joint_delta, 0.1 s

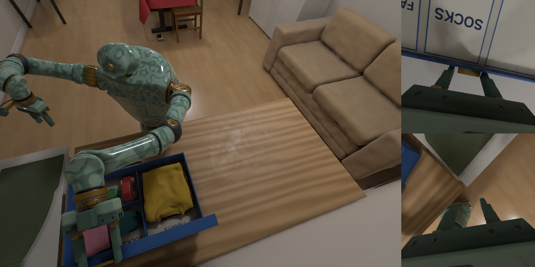R joints 151 68 -101 121 -113 127 10, 453 -308 983, 11 0 -99, 0 -100 0, 54. L joints 130 16 -75 45 57 -93 -97, 826 299 1188, 79 51 -33, -54 84 0, 60. Torso joints 137. Base. Camera 755 485 1677, -53 -11 -84, -26 97 4

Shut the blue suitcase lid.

L500494499483496513490500 B500500500
